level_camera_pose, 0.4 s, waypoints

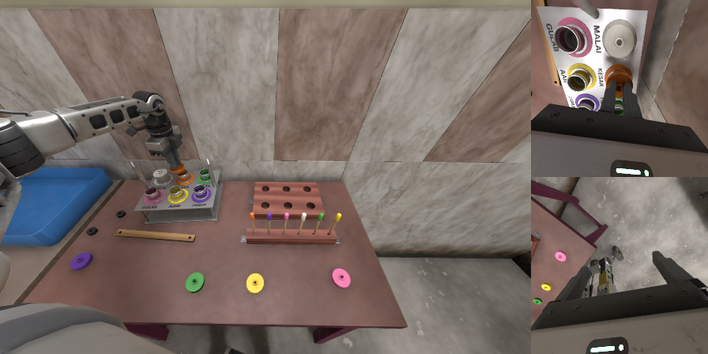R 449 289 26, 0 100 0, 81 0 -59, 110. L -316 390 488, 0 100 0, 14 0 99, 13. Base. Camera 1342, 0 68 73, 100 0 0
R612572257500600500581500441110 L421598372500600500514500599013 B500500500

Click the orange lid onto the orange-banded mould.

L424603372500600500514500599007
